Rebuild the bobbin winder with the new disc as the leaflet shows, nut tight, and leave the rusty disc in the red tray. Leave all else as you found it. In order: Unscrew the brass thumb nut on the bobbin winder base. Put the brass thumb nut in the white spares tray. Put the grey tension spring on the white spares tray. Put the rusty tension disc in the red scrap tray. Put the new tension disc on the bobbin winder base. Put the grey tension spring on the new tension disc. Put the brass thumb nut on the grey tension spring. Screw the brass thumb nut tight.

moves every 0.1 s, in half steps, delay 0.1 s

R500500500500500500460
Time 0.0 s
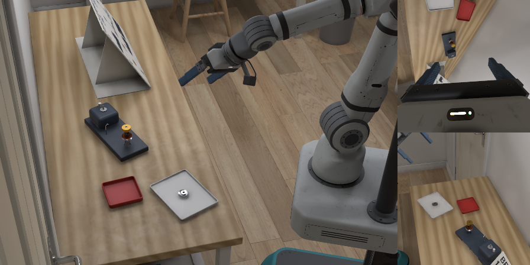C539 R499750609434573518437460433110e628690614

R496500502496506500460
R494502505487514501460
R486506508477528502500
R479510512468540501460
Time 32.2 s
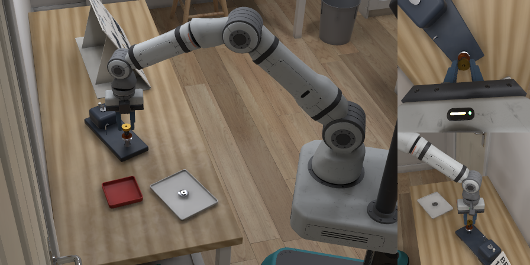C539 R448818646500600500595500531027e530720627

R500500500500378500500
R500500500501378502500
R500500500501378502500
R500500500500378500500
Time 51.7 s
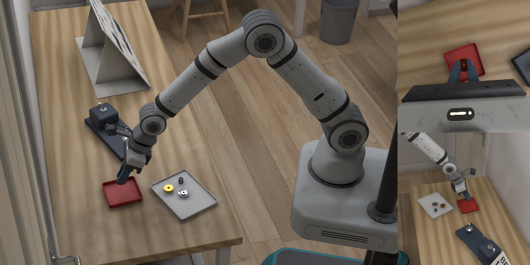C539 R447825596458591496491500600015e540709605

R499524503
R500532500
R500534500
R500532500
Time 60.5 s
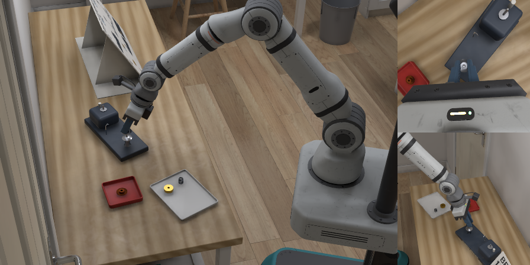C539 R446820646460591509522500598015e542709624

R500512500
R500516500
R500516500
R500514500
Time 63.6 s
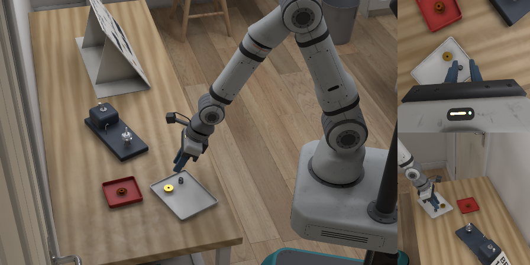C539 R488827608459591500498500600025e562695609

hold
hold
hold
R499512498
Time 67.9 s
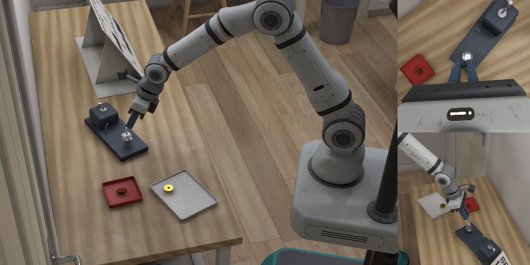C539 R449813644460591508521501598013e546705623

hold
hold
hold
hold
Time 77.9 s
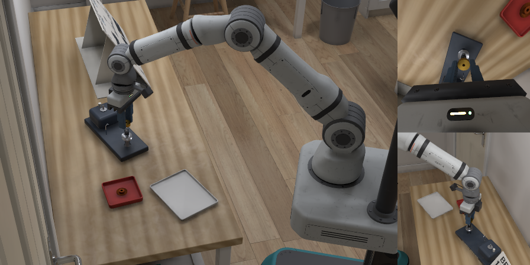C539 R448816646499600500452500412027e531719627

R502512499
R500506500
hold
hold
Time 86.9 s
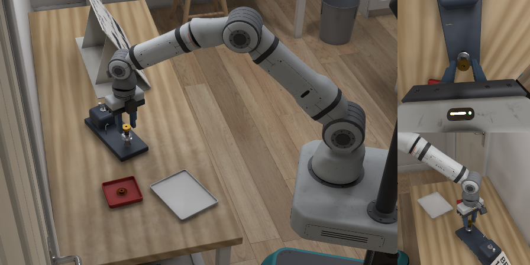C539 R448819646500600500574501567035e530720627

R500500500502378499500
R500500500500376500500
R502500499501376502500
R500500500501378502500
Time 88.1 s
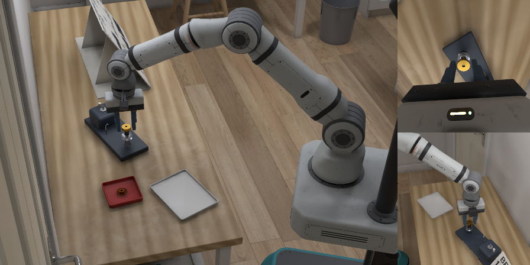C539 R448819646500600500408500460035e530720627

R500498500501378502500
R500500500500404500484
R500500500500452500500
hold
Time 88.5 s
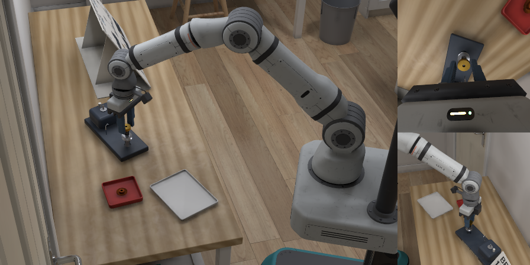C539 R448819646500600500450500413029e530720627

hold
hold
R500498500500500500500
R500500500500526500490
R500500500500574500500
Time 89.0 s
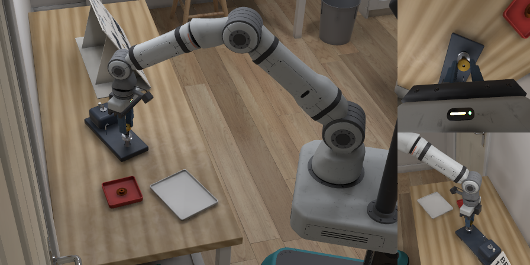C539 R448819646500600500446500416027e530720627

R500500500500610500500
R500500500500622500500
R500500500498622501500
R500500500498622501500
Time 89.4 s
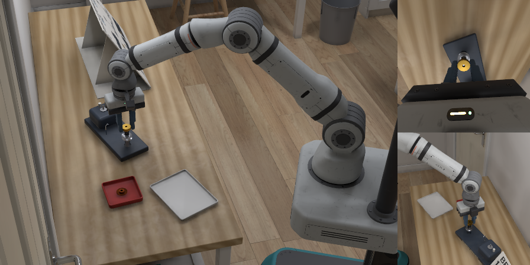C539 R448819646500600501404500473027e530720627

R500500500497622499500
R500500500497624499500
R500500500498624501500
R500500500500622500500
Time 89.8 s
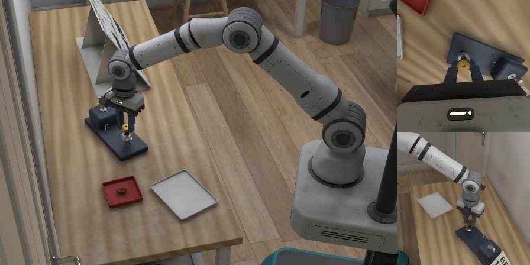C539 R448819646500600500426500568027e530720627

R500500500499622498500
R502500499497622499500
R502500499498622501500
R502500499498624501500
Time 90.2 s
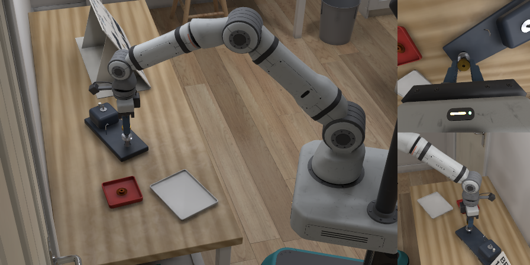C539 R448819646499600501506499600027e530720627

R502500499497624499500
R502500499497622499500
R500500500497622499500
R500500500498622501500
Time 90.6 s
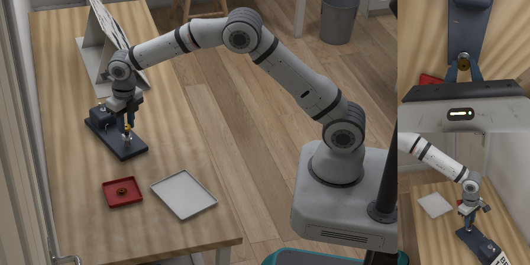C539 R448819646500600501575499566027e530720627

R500500500498624501500
R500500500498624501500
R500500500498596501510
R500498500500548500508
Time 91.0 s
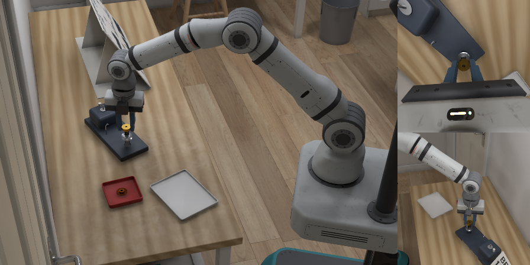C539 R448819646500600500597500477027e530721627

hold
hold
R502500499499472503500
R502500499501424502500
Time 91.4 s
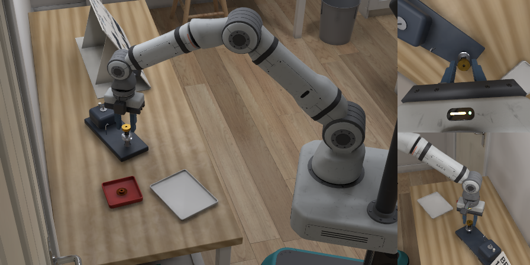C539 R448819646500600500598500479035e530720627

R501500502500390500500
R498500501500380500500
R500500500500378500500
R502498499503378501500
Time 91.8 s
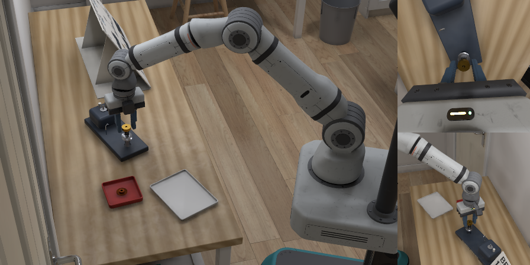C539 R448819646500600500581500559035e530720627

R502498499503378501500
R500500500502376499500
R500500500500376500500
R500500500500378500500
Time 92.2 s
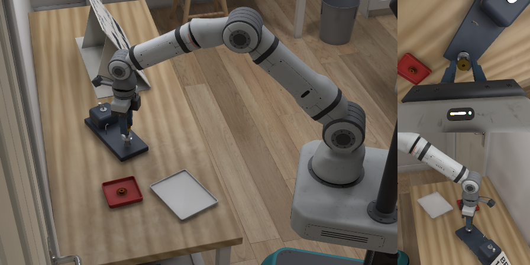C539 R448819646500600500515500599035e530720627

R500498500500378500500
R500500500503378501500
R500500500503378501500
R502498499500378500500
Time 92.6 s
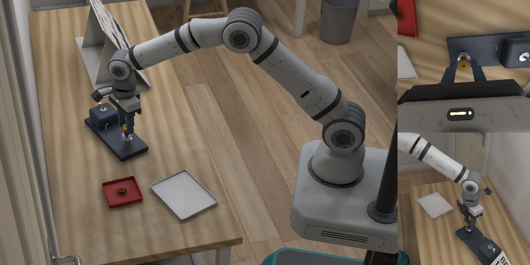C539 R448819646500600500425500566035e530720627

R500498500500376500500
R500500500501376502500
R500500500503378501500
R500500500502378499500
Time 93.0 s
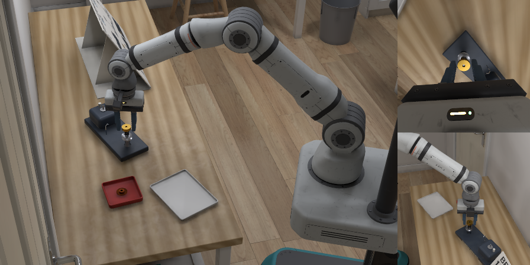C539 R448819646500600500400500493035e530720627

R500500500500378500500
R500500500500378500500
R503498501501404502500
R502500499500452500500
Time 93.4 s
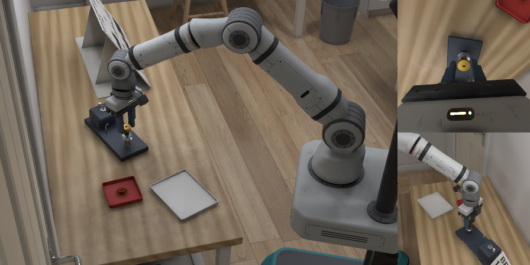C539 R448819646500600500447500415035e530720627

R500500500500486500500
hold
hold
R500498500500502500484
hold
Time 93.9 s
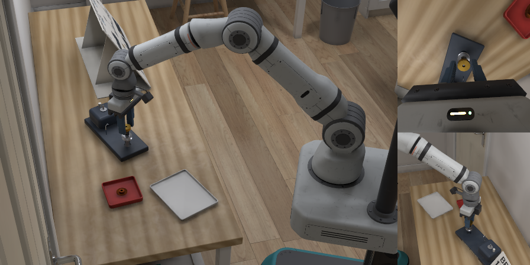C539 R448819646500600500452500412035e530720627

hold
R502500499
hold
hold
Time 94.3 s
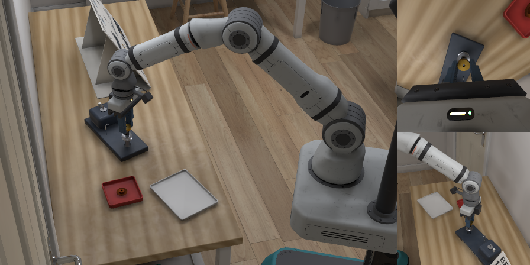C539 R448819646500600500452500412027e530720627

R502500499500526500500
R502500499500574500490
R502500499500610500500
R502500499498622501500
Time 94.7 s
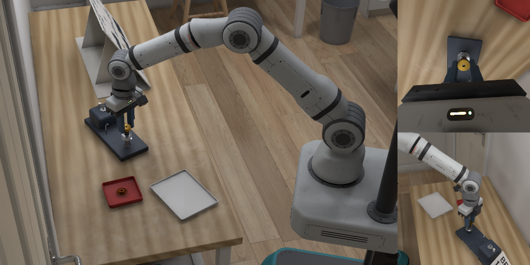C539 R448819646500600500418500443026e530720627

R502500499497624499500
R502500499497624499500
R502500499498624501500
R502500499500622500500
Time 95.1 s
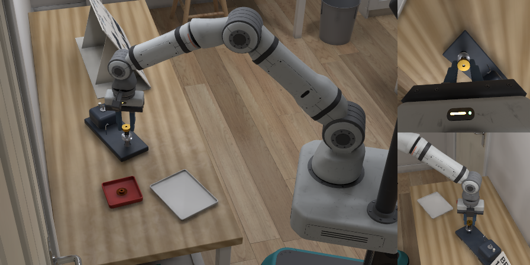C539 R448819646500600500404500529026e530720627

R500500500499622498500
R500500500497622499500
R500500500498622501500
R500500500498622501500
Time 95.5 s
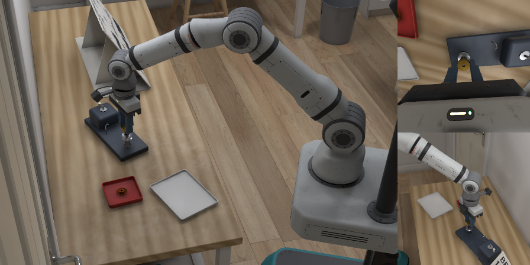C539 R448819646500600500452500588026e530720627

R500500500497624499500
R500500500497624499500
R500500500497622499500
R500500500498622501500
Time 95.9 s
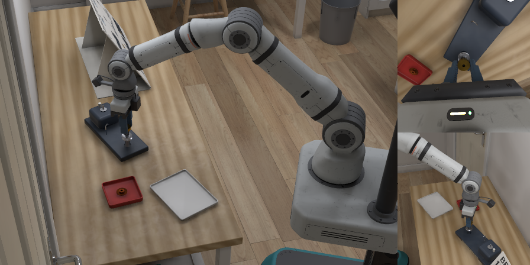C539 R448819646500600500540500592026e530720627

R500500500498624501500
R500500500498624501500
R501500502498622501500
R501500502498622501500
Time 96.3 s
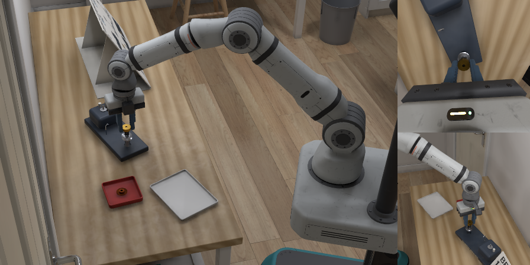C539 R448819646500600500599500515026e530720627

R501500502498596501510
R501500502500548500509
R501500502500514500500
hold
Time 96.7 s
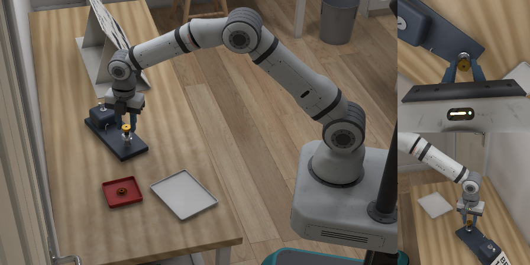C539 R448819646500600500596500472036e530721627

R502498499500472500500
R502498499500424500500
R499500498500390500500
R500500500501380502500
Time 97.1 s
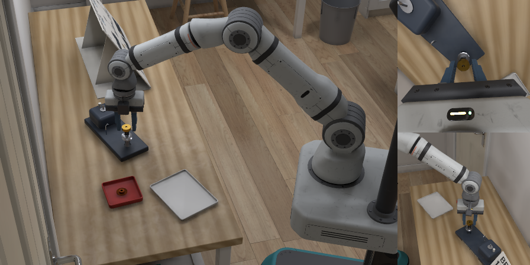C539 R448819646500600500600500507035e530720627

R500500500501378502500
R500498500502376499500
R500500500502376499500
R500500500500378500500
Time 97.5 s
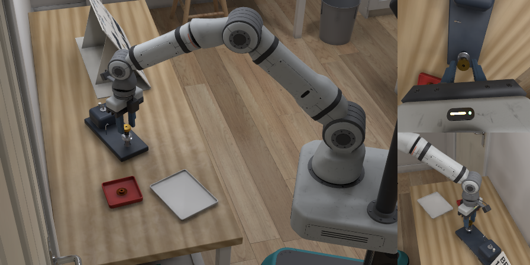C539 R448819646500600500547500588035e530720627

R502498499500378500500
R500498500501378502500
R500500500501378502500
R501500502502378499500
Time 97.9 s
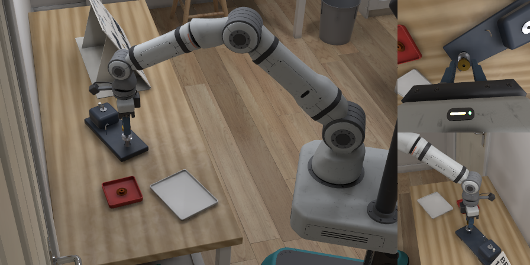C539 R448819646500600500461500592035e530720627

R500500500502376499500
R499500498501376502500
R502500499501378502500
R503498501503378501500
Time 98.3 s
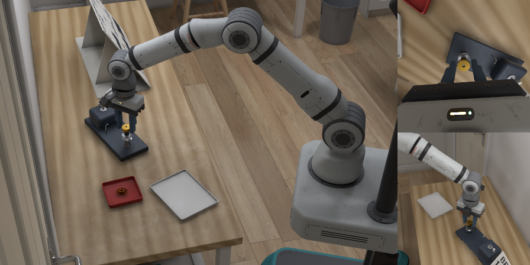C539 R448819646500600500404500527035e530720627

R500500500502378499500
R500500500500378500500
R500500500500378500500
R500498500501378502500
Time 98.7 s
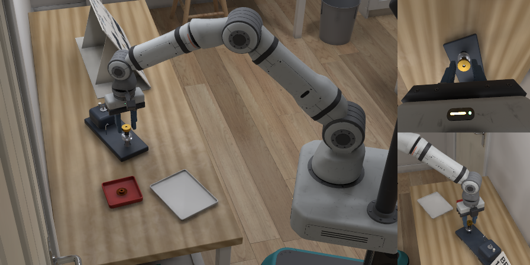C539 R448820646500600500413500451035e530720627

R500498500501404502484
R500500500500452500500
R500500500500486500500
hold
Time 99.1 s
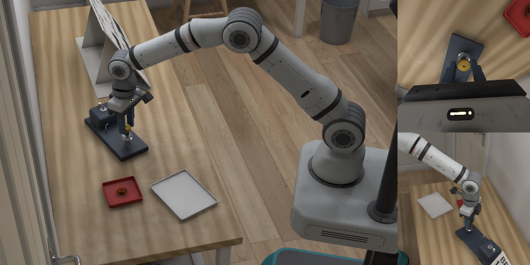C539 R448819646500600500452500412028e530720627

hold
hold
R500500500500528500500
R500500500500576500490
R500500500500610500500
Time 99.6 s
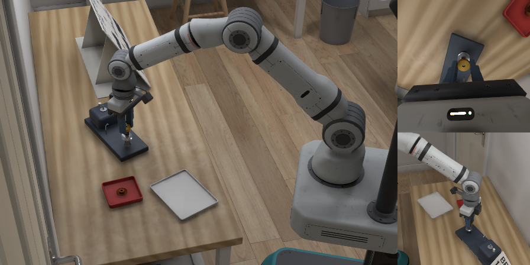C539 R448819646500600500440500420027e530720627

R500500500499620498500
R500500500497622499500
R500500500498622501500
R500500500500622500500
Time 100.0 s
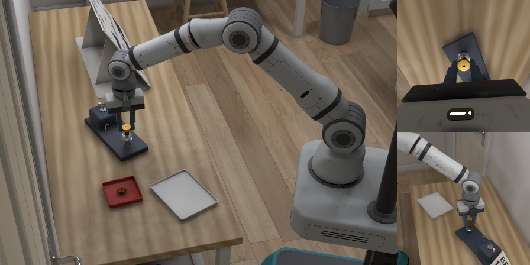C539 R448819646500600500400500496027e530720627

R500500500500622500500
R500500500500624500500
R500500500497624499500
R500500500497622499500
